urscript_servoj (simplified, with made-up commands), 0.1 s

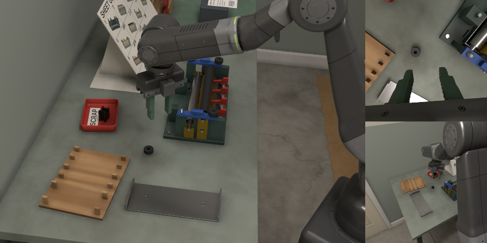R joints -21 39 72 0 69 42, 601 134 139, 0 0 -100, -37 -93 0, 40. Torso joints 438. Base. Camera 2 912 901, 44 -64 -63, -80 -59 5
servoj([-0.3608, 0.6738, 1.2531, -0.0045, 1.2091, 0.7365])
rq_move(161)
set_torso([0.438])
set_base([0.000, 0.000, 0.0000])

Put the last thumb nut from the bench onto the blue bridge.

servoj([-0.3801, 0.7435, 1.2339, -0.0035, 1.1583, 0.2846])
set_base([0.000, 0.000, 0.0004])
